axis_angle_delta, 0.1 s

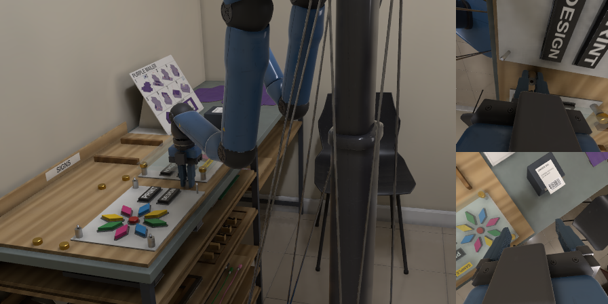R 441 -469 1061, 41 -28 -87, -29 -94 17, 94. L 410 1 852, 0 0 -100, 99 13 0, 17. Base. Camera -429 1335 1533, 43 -83 -35, -90 -44 -5

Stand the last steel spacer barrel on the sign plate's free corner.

right position: 0.0 0.0 0.0
left position: 0.0 0.0 1.0; gripper: 1.1
base: 0.0 0.0 0.0
